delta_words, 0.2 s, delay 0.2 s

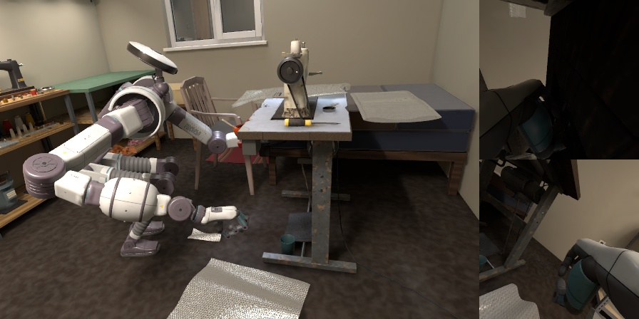R -59 709 969, 42 91 3, 91 -42 6, 0, tips 24 44 133, 27 73 136, 8 54 93. L 307 400 1686, -20 -63 -75, -96 -4 29, 8, tips 25 -37 134, 27 -74 136, 9 -56 80. Base. Camera 1132, -3 39 92, 100 8 0

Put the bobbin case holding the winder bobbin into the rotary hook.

R right 0t500501500i500500500m500500499 L up 1 away 1 tipaway 0 open 3t500502500i500498500m500500500 B500500500
